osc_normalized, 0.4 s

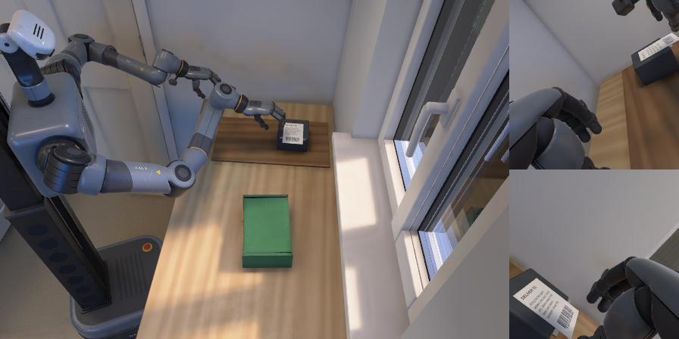R 731 -14 982, 39 -19 -90, 82 -37 43, 41, tips 17 19 123, 26 76 124, 6 75 124, -15 76 121. L 568 258 974, 26 -3 -97, -96 9 -26, 42, tips 17 -18 123, 26 -76 125, 6 -76 124, -15 -77 121. Base. Camera 303 -980 1896, 23 63 -74, 94 -35 0

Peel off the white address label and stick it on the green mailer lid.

[-0.093, 0.029, -0.164, -0.243, -0.542, -0.005, 0.13, 0.000, 0.000, 0.000, 0.000, 0.000, 0.000, 0.000, 0.000, 0.000, 0.000, 0.000, 0.000, 0.000, 0.000, 0.000, 0.000, 0.000, 0.000, 0.13, 0.000, 0.000, 0.000, 0.000, 0.000, 0.000, 0.000, 0.000, 0.000, 0.000, 0.000, 0.000, 0.000, 0.000, 0.000]
